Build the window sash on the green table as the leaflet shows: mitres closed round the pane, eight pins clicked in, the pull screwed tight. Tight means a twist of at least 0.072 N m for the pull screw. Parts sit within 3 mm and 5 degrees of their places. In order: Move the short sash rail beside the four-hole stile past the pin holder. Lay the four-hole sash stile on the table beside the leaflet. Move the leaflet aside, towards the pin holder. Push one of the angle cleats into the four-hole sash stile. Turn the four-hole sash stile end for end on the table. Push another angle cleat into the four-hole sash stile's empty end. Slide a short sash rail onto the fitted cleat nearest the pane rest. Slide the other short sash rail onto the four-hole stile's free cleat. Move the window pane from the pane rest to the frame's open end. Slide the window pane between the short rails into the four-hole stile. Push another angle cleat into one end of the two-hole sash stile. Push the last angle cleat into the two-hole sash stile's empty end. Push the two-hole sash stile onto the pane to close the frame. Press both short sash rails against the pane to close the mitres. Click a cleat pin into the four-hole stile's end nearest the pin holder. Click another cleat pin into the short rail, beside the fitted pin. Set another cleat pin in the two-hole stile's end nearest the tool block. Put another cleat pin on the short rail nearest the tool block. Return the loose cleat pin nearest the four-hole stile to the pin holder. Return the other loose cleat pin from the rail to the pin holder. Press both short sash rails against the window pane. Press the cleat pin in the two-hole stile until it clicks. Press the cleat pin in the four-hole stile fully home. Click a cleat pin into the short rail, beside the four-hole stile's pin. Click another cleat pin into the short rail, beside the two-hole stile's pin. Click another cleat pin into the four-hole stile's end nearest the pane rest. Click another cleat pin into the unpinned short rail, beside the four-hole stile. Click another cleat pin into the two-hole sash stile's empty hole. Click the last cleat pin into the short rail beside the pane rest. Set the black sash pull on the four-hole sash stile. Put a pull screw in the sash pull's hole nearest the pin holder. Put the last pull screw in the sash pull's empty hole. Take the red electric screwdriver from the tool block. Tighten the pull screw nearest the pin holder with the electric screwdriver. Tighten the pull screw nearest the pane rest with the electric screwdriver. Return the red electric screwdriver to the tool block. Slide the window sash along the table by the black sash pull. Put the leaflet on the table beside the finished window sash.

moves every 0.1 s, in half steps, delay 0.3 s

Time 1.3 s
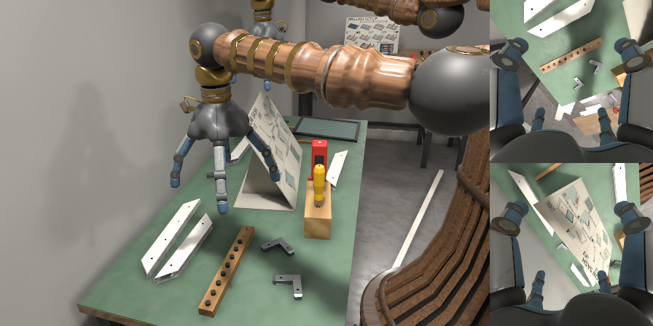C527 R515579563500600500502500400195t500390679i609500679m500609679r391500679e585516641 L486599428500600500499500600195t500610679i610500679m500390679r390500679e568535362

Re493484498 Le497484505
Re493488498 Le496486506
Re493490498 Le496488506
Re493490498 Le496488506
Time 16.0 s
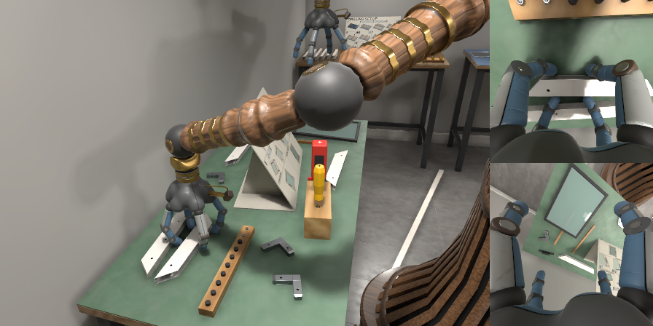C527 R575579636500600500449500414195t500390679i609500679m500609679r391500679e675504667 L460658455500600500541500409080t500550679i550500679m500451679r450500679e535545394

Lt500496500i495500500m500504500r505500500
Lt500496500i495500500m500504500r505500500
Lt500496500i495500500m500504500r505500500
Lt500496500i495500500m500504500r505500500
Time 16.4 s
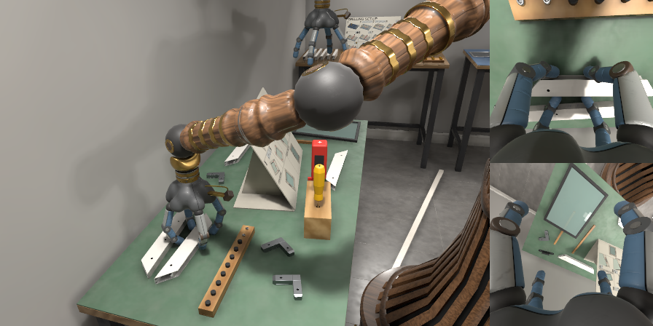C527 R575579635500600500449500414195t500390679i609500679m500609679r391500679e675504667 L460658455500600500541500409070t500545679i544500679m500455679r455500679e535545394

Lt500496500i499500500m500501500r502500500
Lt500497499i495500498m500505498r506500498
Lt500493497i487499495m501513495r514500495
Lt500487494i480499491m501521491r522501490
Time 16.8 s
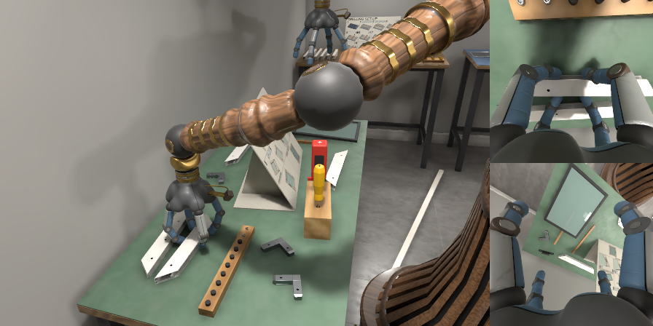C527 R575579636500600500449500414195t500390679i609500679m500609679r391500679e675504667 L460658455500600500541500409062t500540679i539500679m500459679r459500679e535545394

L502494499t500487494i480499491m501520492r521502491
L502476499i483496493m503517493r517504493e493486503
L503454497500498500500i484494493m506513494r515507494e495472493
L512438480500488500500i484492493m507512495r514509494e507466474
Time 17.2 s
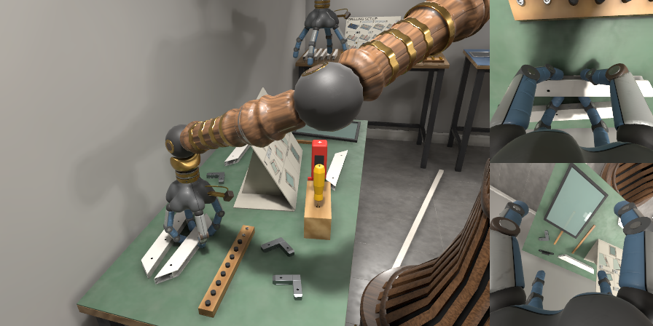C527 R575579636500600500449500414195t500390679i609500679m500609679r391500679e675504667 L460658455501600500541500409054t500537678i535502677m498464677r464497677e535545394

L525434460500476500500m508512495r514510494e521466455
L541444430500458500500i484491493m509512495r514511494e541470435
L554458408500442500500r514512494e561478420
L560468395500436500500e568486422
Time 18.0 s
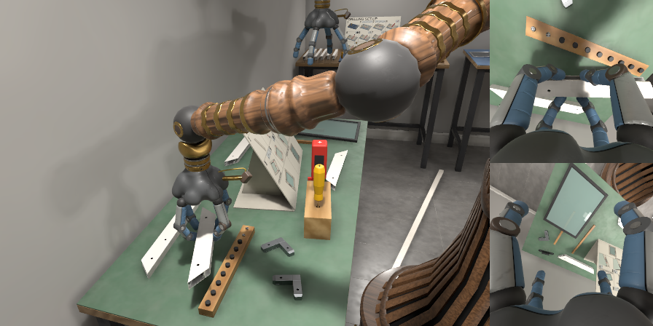C527 R575579635500600500449500414195t500390679i609500679m500609679r391500679e675504667 L472640435499600500576500435049t500536677i534504677m496467676r466496676e549534373

L564508394499436498500e586508451
L562518394499436498500e584516461
L561528399497438499500i484487492m514512494r514515493e580520469
L558536407497440499500e565506475
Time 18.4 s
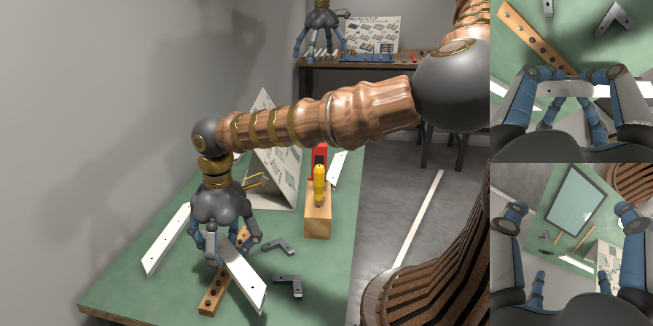C527 R575579635500600500449500414195t500390679i609500679m500609679r391500679e675504667 L486638411500600501598500479050t500536677i534504677m496467676r466496677e569533358

L552542418500446500500i484486492m515512494e535470480
L534550444500464500500e505472492
L517554472497484499500
L508546493
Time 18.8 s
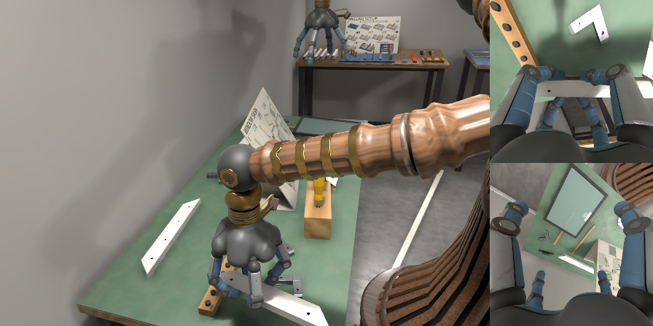C527 R575579635500600500449500414195t500390679i609500679m500609679r391500679e675504667 L499645388500600500596499528050t500536677i534504677m496467676r466496676e588536349

L504530499500500500500
L503512501
hold
hold
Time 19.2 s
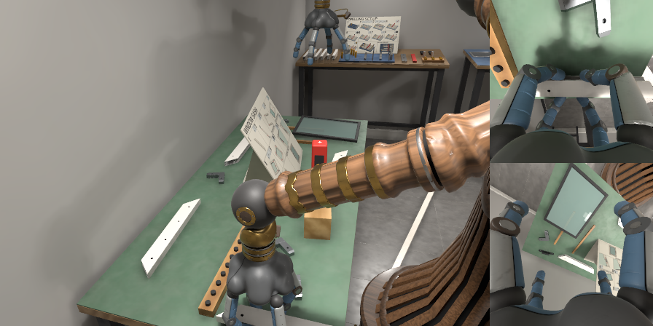C527 R575579636500600500449500414195t500390679i609500679m500609679r391500679e675504667 L503656380501600500590499544050t500536677i534504677m496467676r466496676e589536349

L503500501
hold
hold
Lt500494498i492496497m504506498r507504498
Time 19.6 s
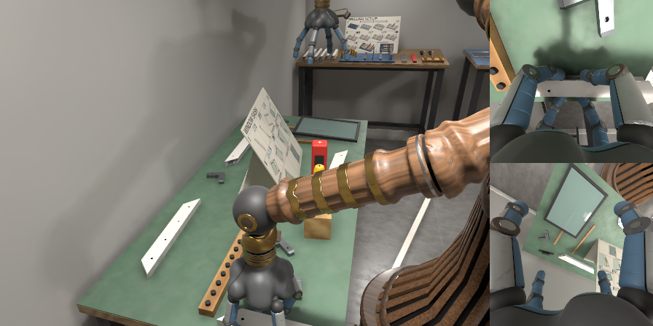C527 R575579635500600500449500414195t500390679i609500679m500609679r391500679e675504667 L503658380500600501590499544050t500536677i534504676m496467676r466496676e589537349

Lt500499500i499500500m500501500r501500500
Lt500501500i501500500m500499500r499500500
Lt500502500i502500500m501498500r498501500
Lt500503500i503499500m501498500r498502500
Lt500503500i503499500m501497500r497502500
Lt500511501i513498501m503488501r488503501
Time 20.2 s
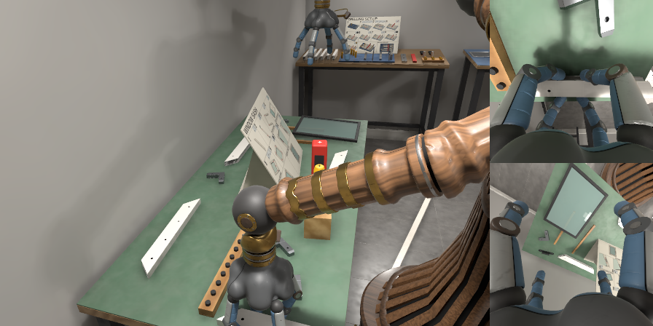C527 R575579635500600500449500414195t500390679i609500679m500609679r391500679e675504667 L503658380501600501590499544051t500537677i534504677m495466676r465494677e589537349

Lt500516502i518496502m505482502r482505502
Lt500517501i519496502m505481502r481505502
Lt500513501i515496502m504484502r485505502
Lt500505500i511497501m503488501r489503501
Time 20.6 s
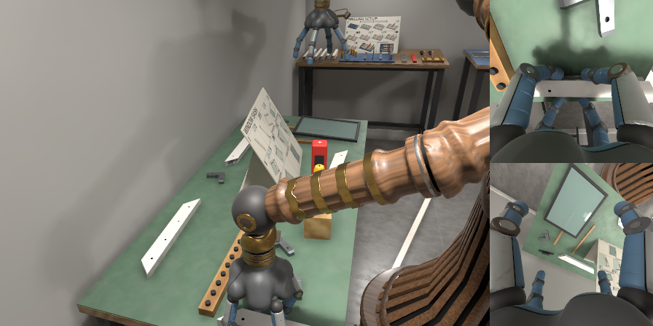C527 R575579635500600500449500414195t500390679i609500679m500609679r391500679e675504667 L503658380501600500590499544060t500541677i539503677m496462676r461496677e589537349

Lt500496500i507498501m502492502r493502501
Lt500494500r496501501
Lt500495500i502500501m500498502r498500501
Li500501501m500499502r500499501
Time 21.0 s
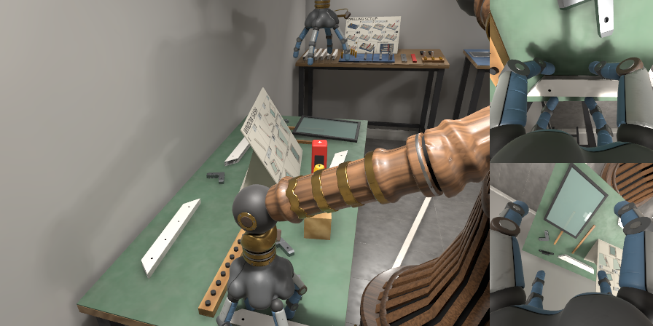C527 R575579636500600500449500414195t500390679i609500679m500609679r391500679e675504667 L503658380500600500590499544095t500558679i556499678m501444678r444502678e589537349

Li498501501m500500501r501499501
Li497501501m499501501r503499501
Li496501501m499502501r504498501
Li494502500m499503501r505498500
Li494502500m498503501r506497500
L504506500i494501499m498504500r505498499
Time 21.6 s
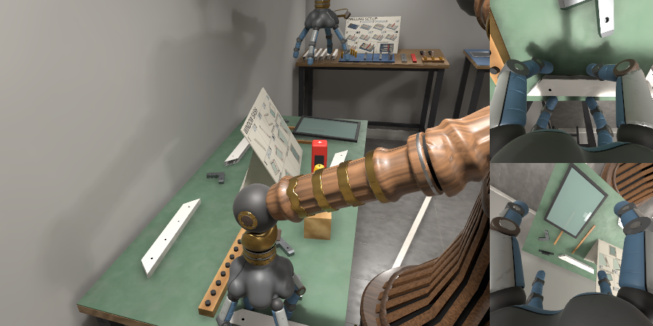C527 R575579636500600500449500414195t500390679i609500679m500609679r391500679e675504667 L503657380500600500590500544090t500552678i558499679m502443679r442502679e589537349

Li495500499m498504499r504498499
L506494500i497500499m498505499r503499499
L506474500i500500499r500501500e495480498
L497448508500504500500i501500500m500502500e490462495
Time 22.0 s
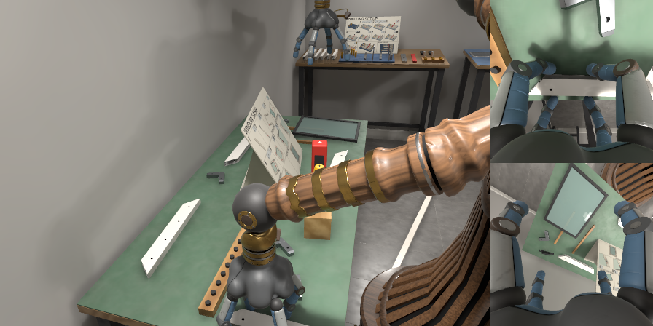C527 R575579636500600500449500414195t500390679i609500679m500609679r391500679e675504667 L503657380500600500590500544088t500552678i553500680m501444680r447500680e589537349

L487430522500510500500m501500500e484458498
L472438545499524498500e461468509
L450464571499540498500i501500500e428484526
L437488591502548499500e408500540
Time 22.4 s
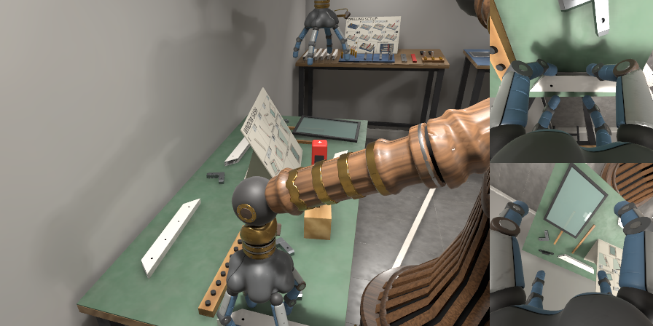C527 R575579635500600500449500414195t500390679i609500679m500609679r391500679e675504667 L503652380500600500590500543084t500552678i551500678m499449679r449500679e589532348

L432492595502552499500e405504548
L434490595500554500500e412502549
L436490594501552502500e412504556
L438490593501552502500e413506562
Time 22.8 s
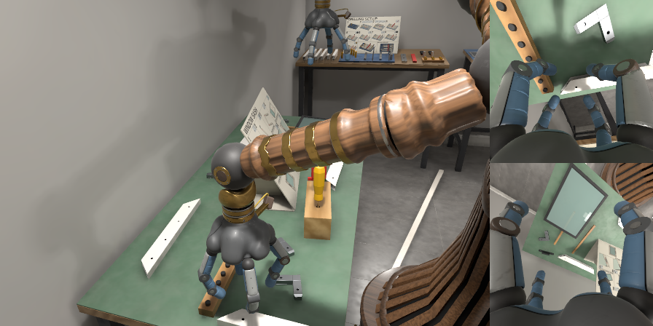C527 R575579636500600500449500414195t500390679i609500679m500609679r391500679e675504667 L493644395501600500599499517084t500552678i552500679m500449679r449500679e577528353

L436490596501552502500e415506568
L435492596501552502500e419508572
L434490594501552502500e421510578
L436490594501552502500e428508580
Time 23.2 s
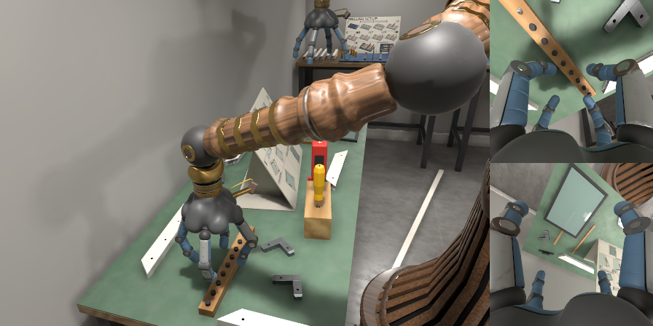C527 R575579635500600500449500414195t500390679i609500679m500609679r391500679e675504667 L477642416501600500597499476084t500552678i552500679m500449679r449500679e557528364

L436490594501552502500e427508589
L440492588501548502500e437510587
L447492579499542503500e450508580
L460492563499534503500e462506567
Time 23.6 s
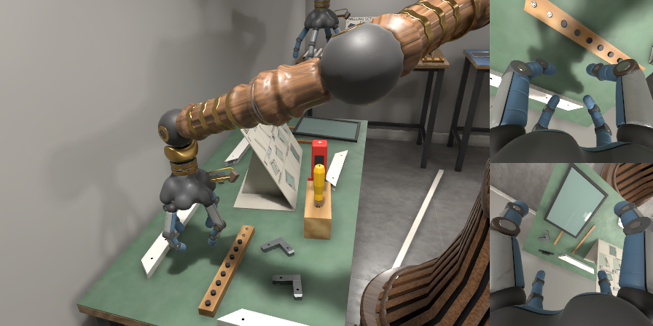C527 R575579635500600500449500414195t500390679i609500679m500609679r391500679e675504667 L462641437501600500579499439084t500552678i552500679m500449679r449500679e541529381

L472492545501526502500e471506552
L484494525501514502500
hold
hold
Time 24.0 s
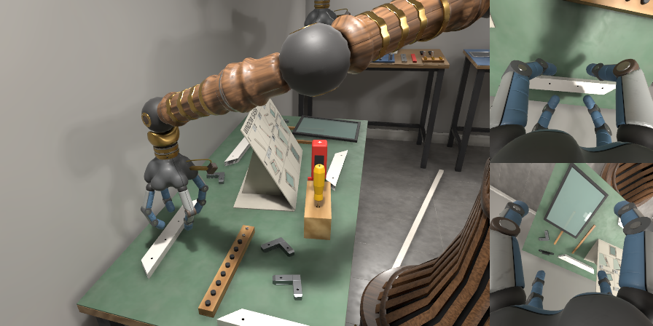C527 R575579636500600500449500414195t500390679i609500679m500609679r391500679e675504667 L450640455501600500555499416084t500552678i552500679m500449679r449500679e529531398

L502498499501500502500
hold
hold
hold
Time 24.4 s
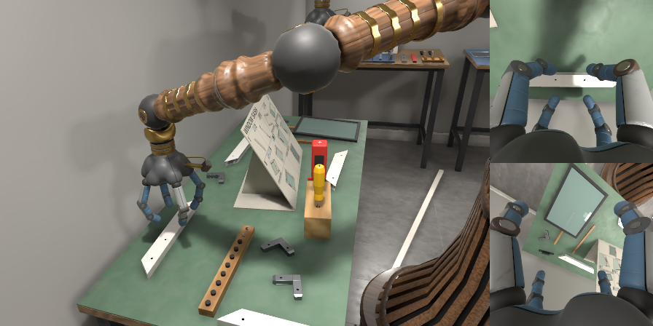C527 R575579635500600500449500414195t500390679i609500679m500609679r391500679e675504667 L448639458501600500550500413084t500552678i552500679m500449679r449500679e527531401

L495504519
L484512536498502501500
L481530544
L485548538
L494558522e491538549
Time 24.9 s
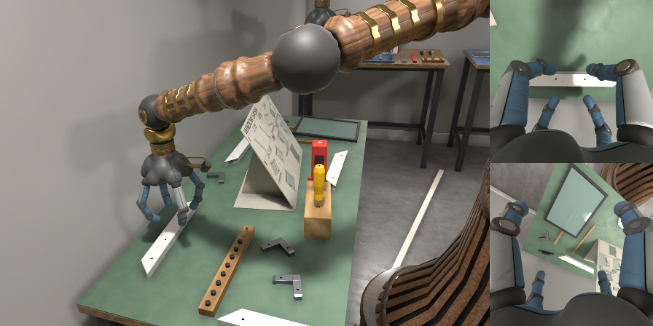C527 R575579635500600500449500414195t500390679i609500679m500609679r391500679e675504667 L447640459500600501550500413084t500552678i552500679m500449679r449500679e527532402

L500560504e499536535
L503548497e499532526
L504532499e500524522
L503514501
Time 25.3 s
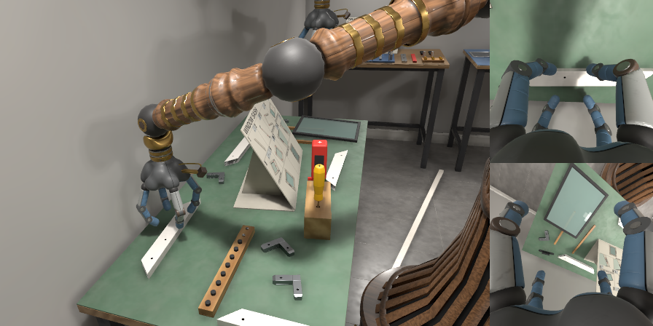C527 R575579636500600500449500414195t500390679i609500679m500609679r391500679e675504667 L443650467501600499549499413084t500552678i552500679m500449679r449500679e523539414

hold
hold
L502500499500502500500m500499500
hold
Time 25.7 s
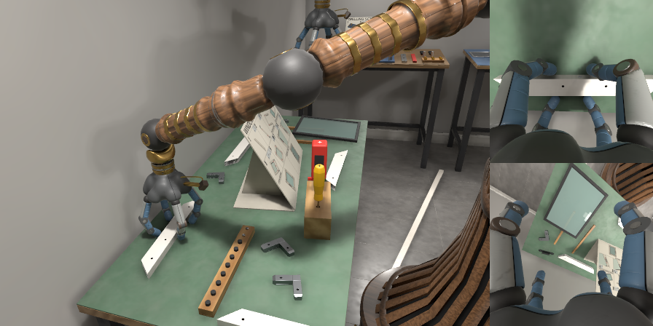C527 R575579635500600500449500414195t500390679i609500679m500609679r391500679e675504667 L443658467500600500549500413084t500552678i552500679m500449679r449501679e524543416

Lr499499500
Lt500498500i497500500m500502500r503499500
Lt500496500i495500500m500504500r505499500
hold
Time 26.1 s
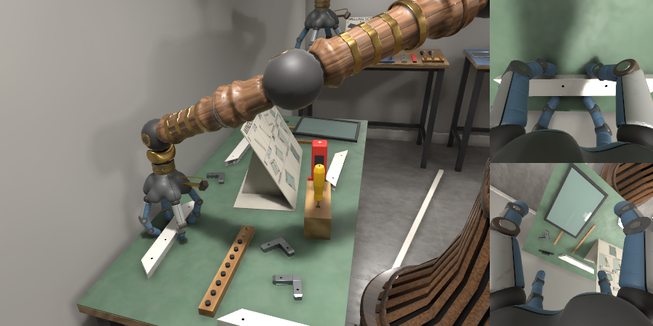C527 R575579636500600500449500414195t500390679i609500679m500609679r391500679e675504667 L443658467500600500548500412084t500552678i552500679m500449679r449501679e524543416

Lt500496500i495500500m500504500r505500500
Lt500496500i495500500m500504500r505500500
Lt500496500m500504500r505500500
Lt500496500i495500500m500504500r505500500
Lt500496500i495500500m500504500r505500500
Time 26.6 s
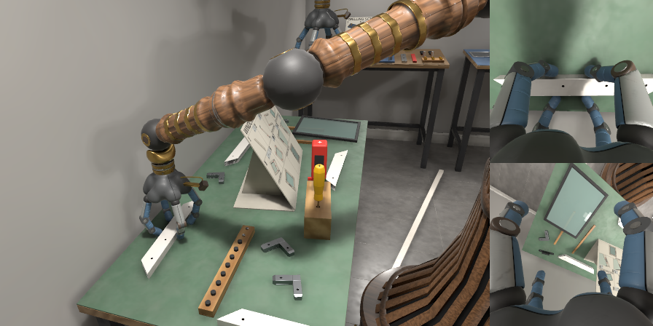C527 R575579636500600500449500414195t500390679i609500679m500609679r391500679e675504667 L442658467500600500548500412075t500547678i547500679m500453679r454500679e524543416

Lt500496500m500504500r505500500
Lt500496500i495500500m500504500r505500500
Lt500501500i495500500m500504500r505500500
L504500500i500499500m500501500r499500500
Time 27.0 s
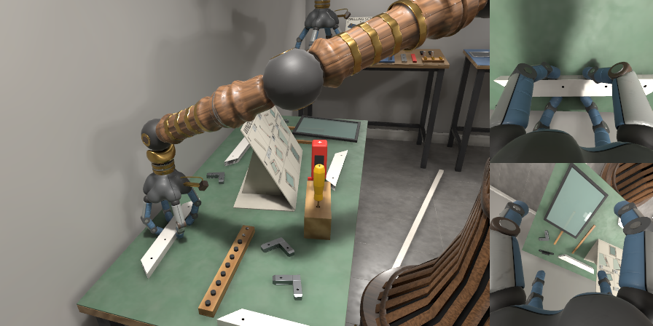C527 R575579636500600500449500414195t500390679i609500679m500609679r391500679e675504667 L443658467500600500548500412065t500542679i542500679m500458679r459500679e524543416

Lt500494498i493500497m500507497r508500497
Lt500488496i485500494m500515494r516500493
Lt500484494i478500491m500521491r522500490
Li481498492m502519492r520502491
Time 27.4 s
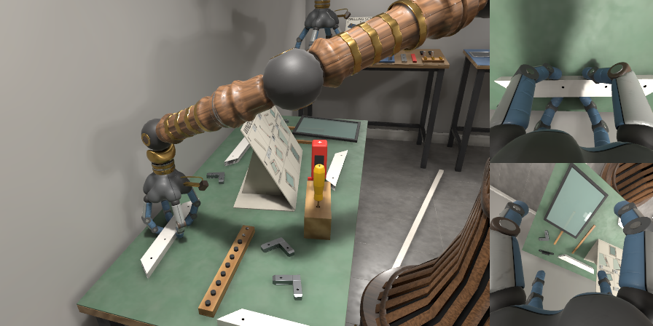C527 R575579636500600500449500414195t500390679i609500679m500609679r391500679e675504667 L443658467500600500548500412063t500542679i539500679m500460679r461500679e524543416

L502492499i484495493r519504492
L502474499m504516493r518506493
L504452500i485493493r518506492
L514428508m505516493r518507492e495458483
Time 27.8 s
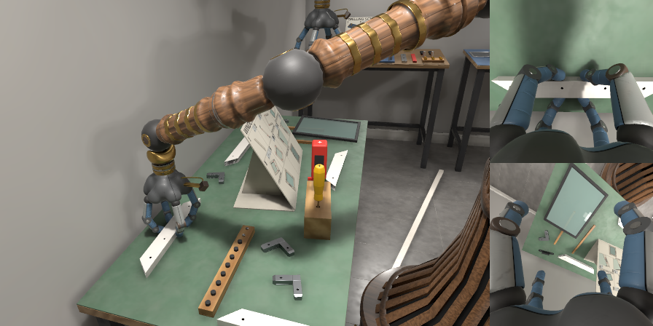C527 R575579636500600500449500414195t500390679i609500679m500609679r391500679e675504667 L443658467500600500548500412052t500536677i533504677m497465677r465496677e524543416

L524408518i486492494e497444475
L539398530e497440475
L552396540i486491494r518509492e499440477
L556394545e501440480
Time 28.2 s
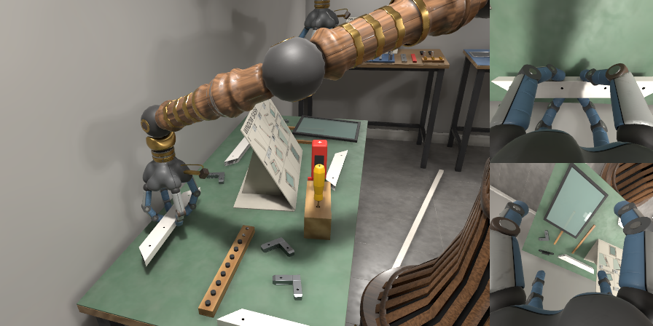C527 R575579635500600500449500414195t500390679i609500679m500609679r391500679e675504667 L444646468500600500548500412052t500536677i533503677m497465677r465497677e524538412

L559396546e499442487
L559396546i486490494m507517493r519510492e498442494
L558396544e497440499
L558396544e496444506
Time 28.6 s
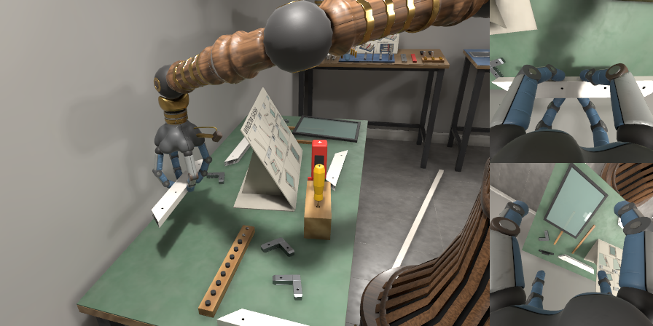C527 R575579636500600500449500414195t500390679i609500679m500609679r391500679e675504667 L455624477499600500548500412052t500536677i533503677m497465677r465497677e524523404

L559396546i486489494m508517493r519511491e498446507
L565404552e495452515
L575416559e495454519
L581428565i486488493r519512490e491456527
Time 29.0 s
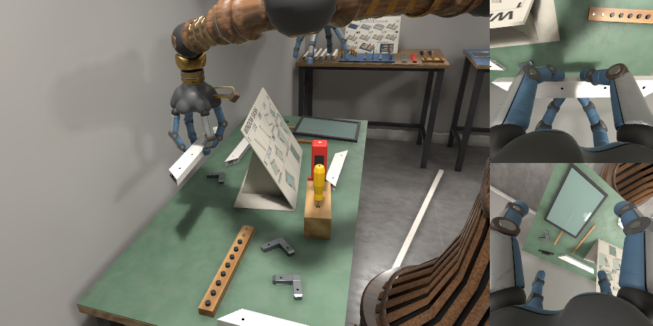C527 R575578636500600500449500414195t500390679i609500679m500609679r391500679e675504667 L467601486499600500548500412052t500536677i533503677m497465677r465497678e525509401

L592450570e487474533
L596468574i486487493m509517492r519513490e483482543
L599482577e479490551
L601494577e478496558
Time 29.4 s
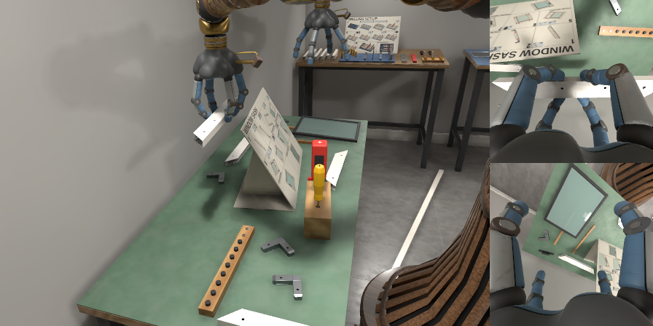C527 R575579636500600500449500414195t500390679i609500679m500609679r391500679e675504667 L484585499499600500548500412052t500536677i533502677m497465677r465497678e525497403

L601498577i486487493m510517492r519514490e476498565
L598508575e476504570
L597520574e475514574
L592538570e476528580
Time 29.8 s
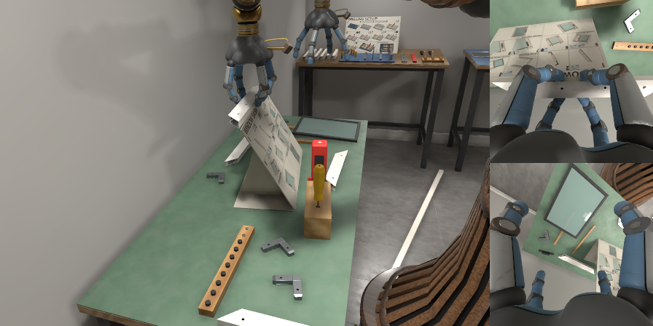C527 R575579636500600500449500414195t500390679i609500679m500609679r391500679e675504667 L506582516499600499548500412052t500536677i533502677m497465677r465497678e521494413

L585556564m511517492e477538580
L576574556e480552576
L566586549e485560577
L562594543t499489495m512517492e490564573
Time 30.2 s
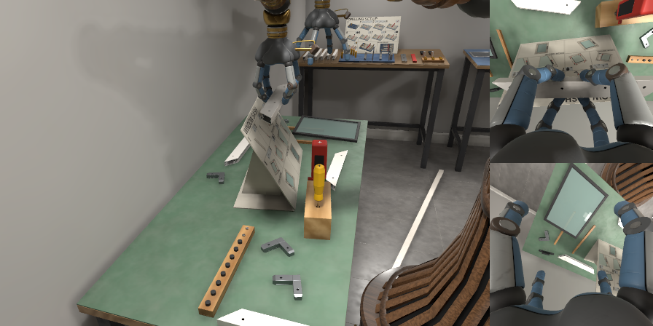C527 R575579636500600500449500414195t500390679i609500679m500609679r391500679e675504667 L526589533500600499548499412052t500536677i534502677m497465677r465497678e516496429

Re496502500 L558598540e495570569
L556600540e499574569
L556598538e505578567
L554598539t499489496m513517492e510574569
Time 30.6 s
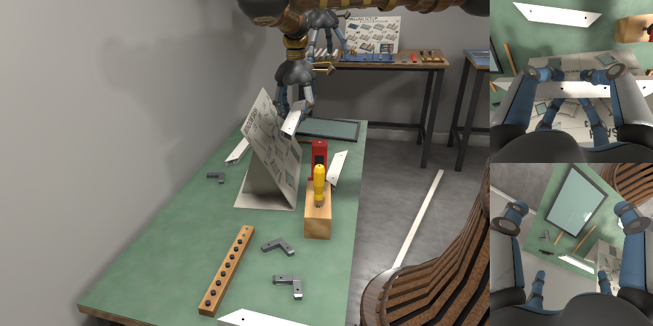C527 R575579636500600500449500414195t500390679i609500679m500609679r391500679e675504667 L541609544500600499548499412052t500536677i534502677m497465677r465497678e513507446

L556600538e515576567
L553600537e520580563
L548596535503502501500e523572560
L532584522t499489496m514517492r519514491e520558541
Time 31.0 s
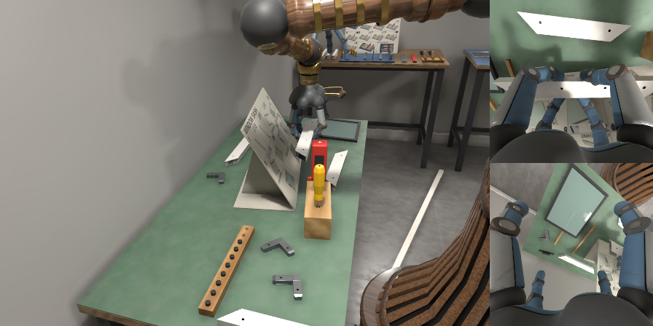C527 R576579636500600500449500414195t500390679i609500679m500609679r391500679e675503667 L553632553500600499548499412052t500536677i534502677m497465677r465497677e514523462

L516570507e517548521
L504550499t499489495e512534508
L501532497
hold
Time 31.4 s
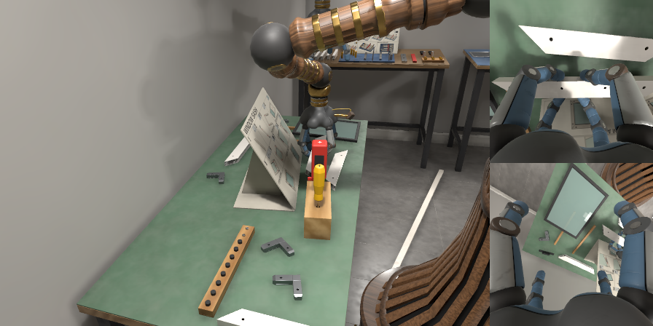C527 R576579636500600500449500414195t500390679i609500679m500609679r391500679e675504667 L562652560500600499547499412052t500536677i534502677m497465677r465497678e518539474

L501502497
hold
hold
L499502498t499492496i488495495m505513494r515506493
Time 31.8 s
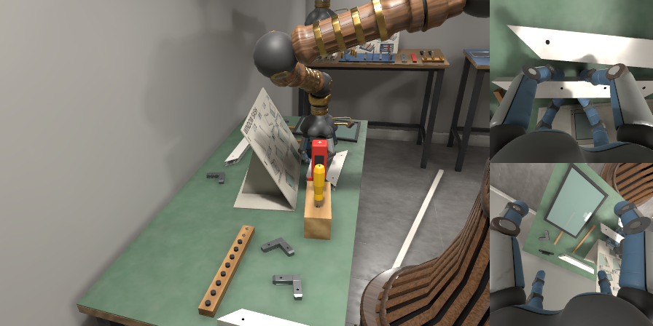C527 R576579636500600500449500414195t500390679i609500679m500609679r391500679e675503667 L562658560500600500547500412052t500536677i534502677m498465677r466497677e520544475

Lt500497499i496496499m504504498r505504498
Lt500501500i501500500m500499500r499500500
Lt500501500m500498500r499500500
Lt500502500i502499500m500498500r498500500
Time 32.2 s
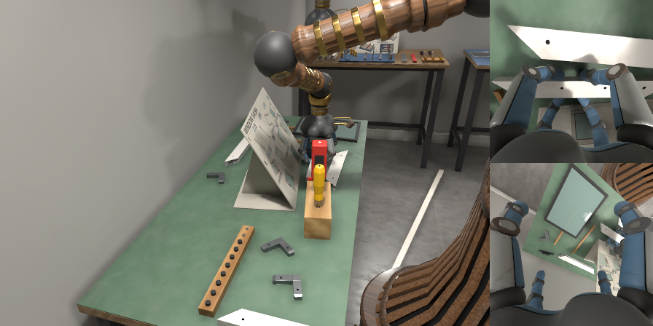C527 R576579636500600500449500414195t500390679i609500679m500609679r391500679e675504667 L562658560500600500547500412052t500537677i534503677m497465677r465497677e520544475

Lt500503500i503498500m501497500r497501500
Lt500507501i508498501m501492501r492501501
Lt500511502i513497502m503488502r487503502
Lt500512502i514496502m503487502r486504502
L500502496t500511502i513497502m503489502r488504502
